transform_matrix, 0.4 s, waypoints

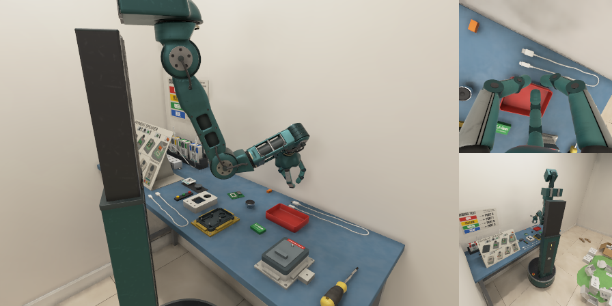R 497 21 953, 35 7 -93, 33 -94 5, 19, tips 0 -18 153, 15 9 152, -15 9 152. Base. Camera -43 -781 1404, 30 89 -33, 95 -32 0
matrix: 0.878 0.328 0.348 0.497 0.324 -0.943 0.071 0.021 0.352 0.050 -0.935 0.953; gripper: 0.019; thumb: 0.000 -0.018 0.153; index: 0.015 0.009 0.152; middle: -0.015 0.009 0.152
base: 0.000 0.000 0.000

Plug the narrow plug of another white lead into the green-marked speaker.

matrix: 0.828 0.558 0.053 0.506 0.558 -0.830 0.016 0.031 0.053 0.016 -0.998 0.866; thumb: 0.000 -0.018 0.152; middle: -0.016 0.008 0.152
